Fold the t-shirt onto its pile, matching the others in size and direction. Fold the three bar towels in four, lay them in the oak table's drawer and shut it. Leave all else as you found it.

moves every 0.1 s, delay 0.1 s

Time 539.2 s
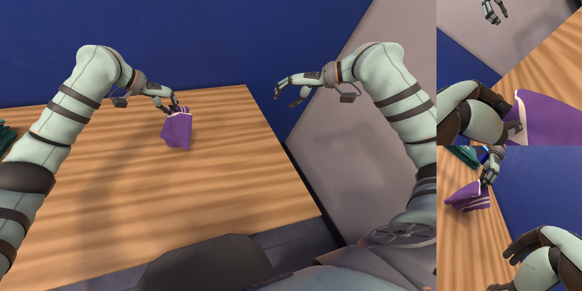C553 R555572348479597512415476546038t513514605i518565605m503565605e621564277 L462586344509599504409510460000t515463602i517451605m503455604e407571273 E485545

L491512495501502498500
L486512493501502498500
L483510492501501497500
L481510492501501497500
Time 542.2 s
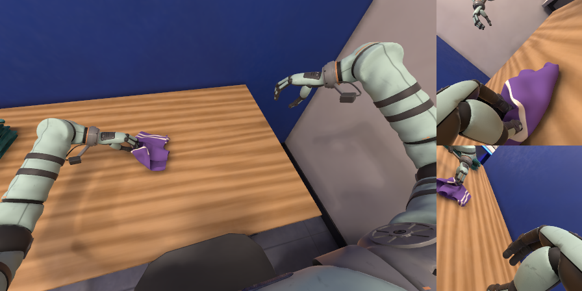C553 R555572348479597512415476546038t513514605i518565605m503565605e621564278 L425619329532594511411534469000t515462602i517451605m503455604e395592248 E485545

L503497500t499502500i500503498m500495501
L503497500t498509502i501499500m500494502
L503498500t498516502i500492500m500489502
L503498500t498512502i500495501m500496501
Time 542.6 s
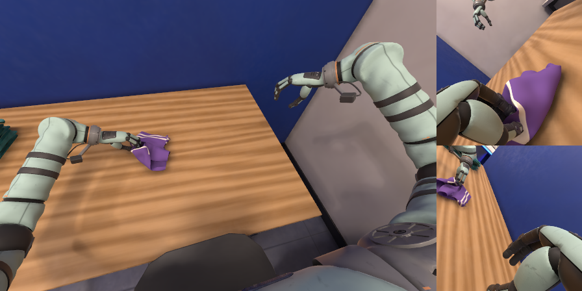C553 R555572348479597512415476546038t513514605i518565605m503565605e621564278 L426618330532594511411534469007t513469604i518450605m503449605e395592249 E485545

L503497499t499511501i500492500m500493500
L500497499t500507500i500494500m500494500
L490498496
L480498493500499500500t500501500i500499500m500498500
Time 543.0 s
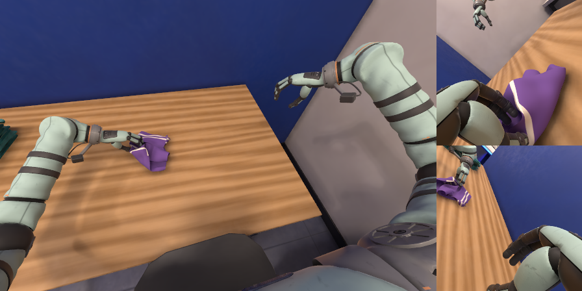C553 R555572348479597512415476546038t513514605i518565605m503565605e621564277 L425618330532594511411534469026t513480604i518441605m503442605e394591248 E485545

L477498492500497502500t500501500i500499500m500498500
L481495493499496503500t500502500i500498500m500497500
L487487494498493504500t500503500i500497500
L493479495497490506500
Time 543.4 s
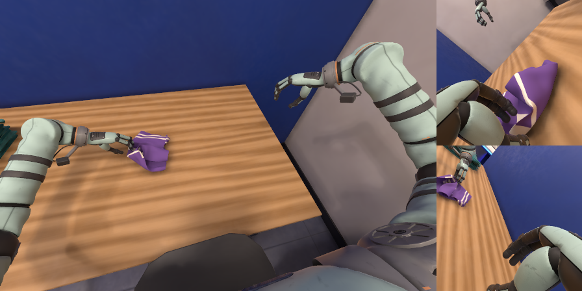C553 R555572348479597512415476546038t513514605i518565605m503565605e621564278 L417615327527596511412530462030t513482604i518439605m503439605e390590244 E485545

L498477494497488506500t500504500i500497500m500497500e490494490
L501478494497487505500e491496490
L504480493497487505500t500504500i500497500m500497500
L506482493497488504500t500502500
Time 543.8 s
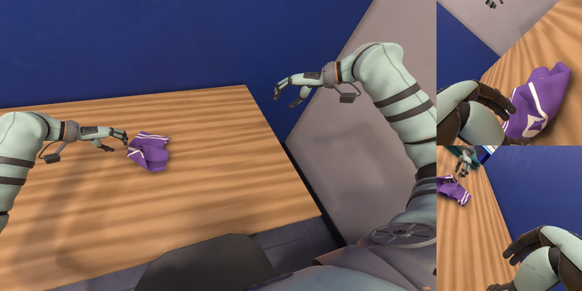C553 R555572348479597512415476546038t513514605i518565605m503565605e621564278 L417606325516598511419519445036t512485604i518436605m503436605e385587239 E485545

L507484494497489503500t500503500i500497500m500497500
L509486494497490503500
L509488494497491503500t500503500i500497500m500498500
L508490494498493503500
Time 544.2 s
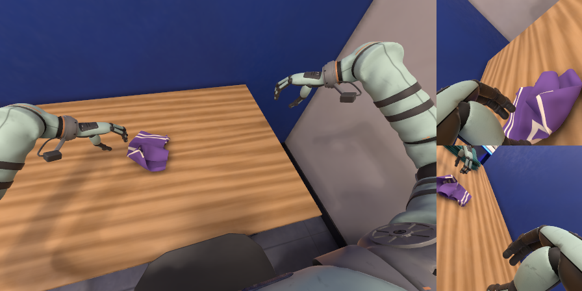C553 R555572348479597512415476546038t513514605i518565605m503565605e621564278 L420601322509599508428512432042t512488604i518434605m503433605e381583238 E485545

L505494496499496502500i500499500
hold
hold
hold
hold
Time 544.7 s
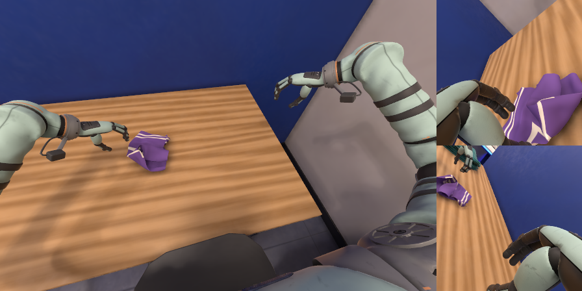C553 R555572348479597512415476546038t513514605i518565605m503565605e621564278 L421599322507599507430510429044t512489604i518433605m503433605e381582237 E485545

hold
L501499499
hold
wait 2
L507499498500497500500t500499500i500501500m500501500
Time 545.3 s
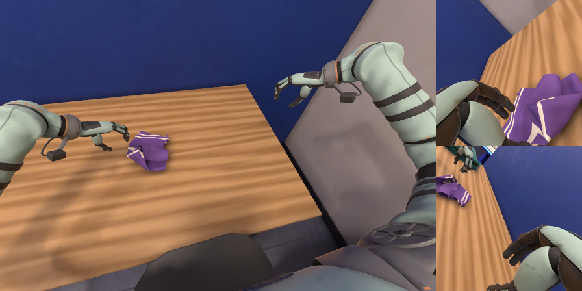C553 R555572348479597512415476546038t513514605i518565605m503565605e621564278 L422600322507599507430510429044t512489604i518433605m503433605e381582238 E485545

L514500497499494501500t500497500i500502500m500502500
L517501496498492502500t501493500i500504500
L519503496497490502500t500498500i500502500m500502500
L516505498497489502500t500496500i500503500m500502500
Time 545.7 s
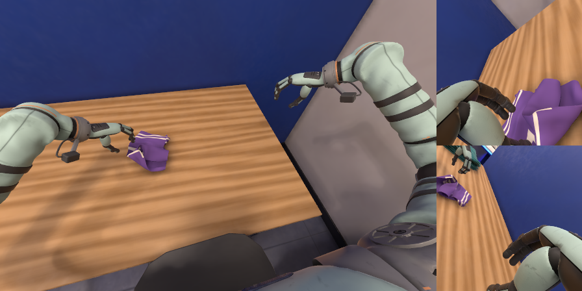C553 R555572348479597512415476546038t513514605i518565605m503565605e621564278 L429601321504600505439506421037t513485604i518435605m503435605e382582239 E485545

L512508498498490502500t501489498i500508499m500505499
L509515498498492501500t500497500i500502500m500501500
L506521499498494501500t500502500i500499500e510514501
L503523500498496501500
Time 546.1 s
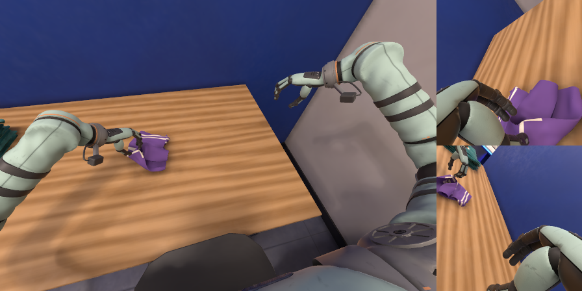C553 R555572348479597512415476546038t513514605i518565605m503565605e621564278 L433608320501600502450502413030t513481604i518439605m503437605e384586240 E485545

L502522500499497501500
L500513500
L500503499
L500499499500500500500
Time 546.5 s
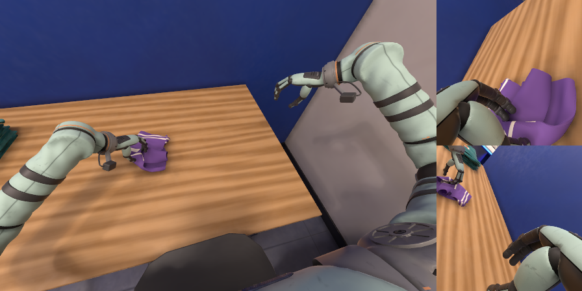C553 R555572348479597512415476546038t513514605i518565605m503565605e621564278 L433614321500600500452500412035t513485604i518437605m503436605e386589239 E485545

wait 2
Lt500498500i500502500m500503500
Lt500495500i500503500m500502500
Lt500498500i500502500
Lt500494499i500504499m500502499
Lt501487497i500509498m500505498
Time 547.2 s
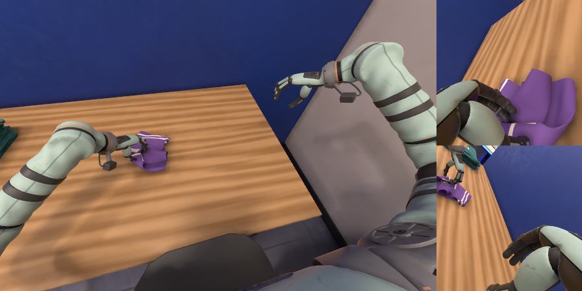C553 R555572348479597512415476546038t513514605i518565605m503565605e621564278 L433614321500600500452500412030t513482604i518439605m503438605e386589239 E485545

Lt500501500i500501500m500501500
Lt500495499i500503500m500502500
Lt501489497i499507498m500505499
Lt502480494i499513496m501508498
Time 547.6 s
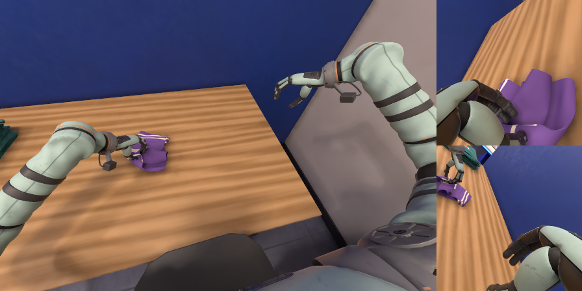C553 R555572348479597512415476546038t513514605i518565605m503565605e621564278 L433614321500600500452500412021t513476603i518443605m503441605e386589239 E485545

Lt502482494i499512496
Lt501488496i500508498m500506499
Li500506499m500505499
Lt501493498i500507499
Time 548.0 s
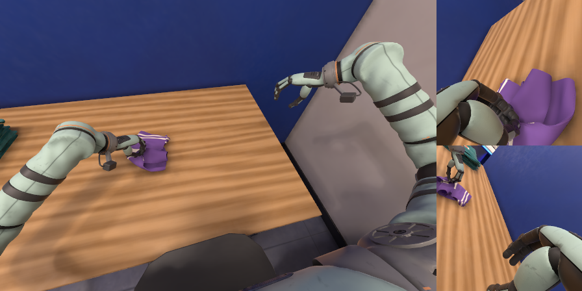C553 R555572348479597512415476546038t513514605i518565605m503565605e621564278 L433614321500600500452500412000t514461599i517453602m504449603e386589239 E485545

Lt501492497i500508497m500504499
Lt501491497i500509497m500504500
Lt501491496i500510496m500504500
Lt502490496m500503500
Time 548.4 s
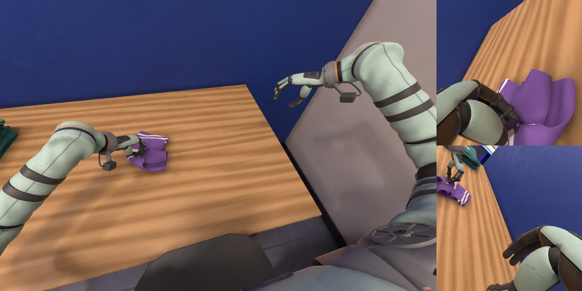C553 R555572348479597512415476546038t513514605i518565605m503565605e621564278 L433614321500600500452500412000t513459600i518454603m504455603e386589239 E485545

Li499511496m500503500
Lm500503499
Lt502490495i499512496
Lt502489495i499512495m500503499
Li499512495
Lt499506504i499501501m500500502
L499499498t500505504m500501502
L495499494502500499500i499503501m500501502
L492499489505500497500t500499502i500505500m500503501
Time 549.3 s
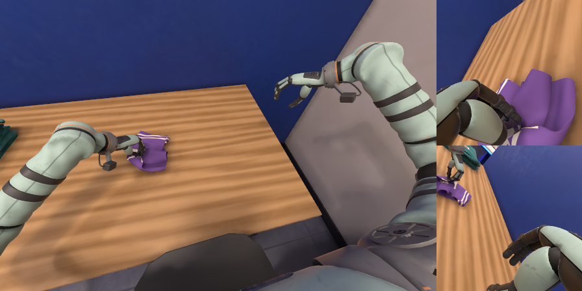C553 R555572348479597512415476546038t513514605i518565605m503565605e621564278 L433614320500600501452501412000t513463604i518454605m503456605e386589237 E485545

L489499486508500496500t500497500i500506499m500504500
L487500484509500495500t500495500i500507498m500505500
L487502483509500495500t501491497i499508498m500503499
L487503484509500495500t502482493i498513495m501505497
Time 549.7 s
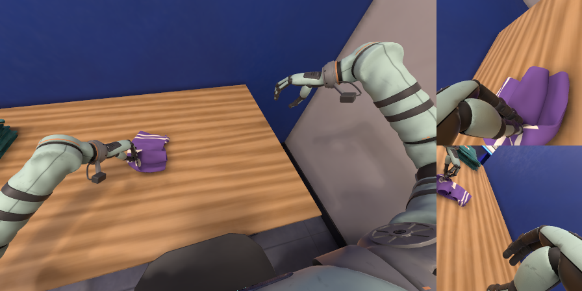C553 R555572348479597512415476546038t513514605i518565605m503565605e621564278 L428615315507599512453514413000t512464605i518457606m503459606e383593224 E485545

L488506485509500495500t504471486i497520490m501510494
L490509486509500495500t504472487
L492510488508500495500e509512473
L493508491506500497500m500509495
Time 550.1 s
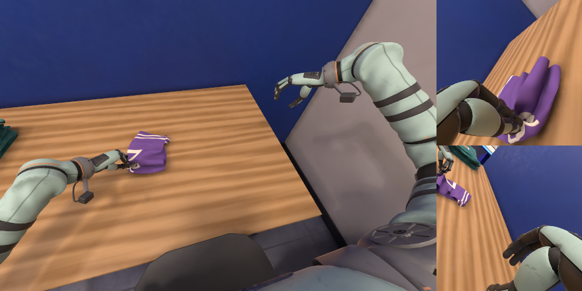C553 R555572348479597512415476546038t513514605i518565605m503565605e621564278 L424618309514596526455529416000t511460604i518460605m504460605e385597209 E485545

L495504495504500499500
L499501498
hold
hold
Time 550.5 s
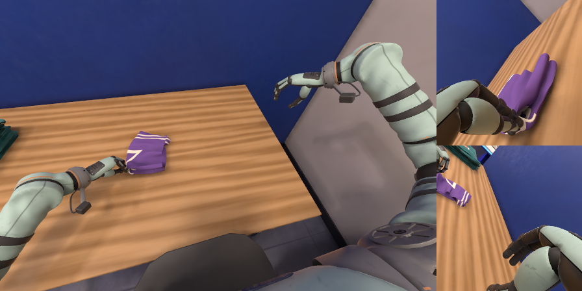C553 R555572348479597512415476546038t513514605i518565605m503565605e621565278 L422620308516594530455534418000t511459604i518460605m504460605e386599207 E485545

hold
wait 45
L500498500t505477489i497516492
L501498501t504483493i498512495m500506497
L502498502t502500498i500499499m500497499
